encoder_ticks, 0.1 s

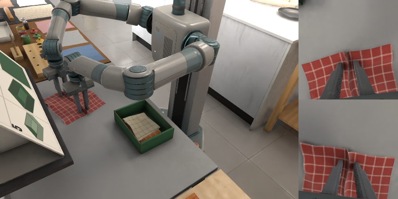R joints 104 27 -113 92 102 -73 -45, 649 -144 793, 0 0 -100, -96 -26 0, 28. L joints 96 17 -100 93 95 -82 -7, 608 24 793, 0 0 -100, 99 14 0, 27. Torso joints 549. Base. Camera 826 875 1549, -45 -63 -64, -83 55 4
3230,2359,757,3091,3213,1220,1532,28,3138,2246,912,3111,3127,1117,1968,27,549,0,0,2048

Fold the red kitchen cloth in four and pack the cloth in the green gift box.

3227,2359,757,3090,3212,1222,1532,21,3136,2247,911,3110,3126,1118,1967,20,549,0,0,2048
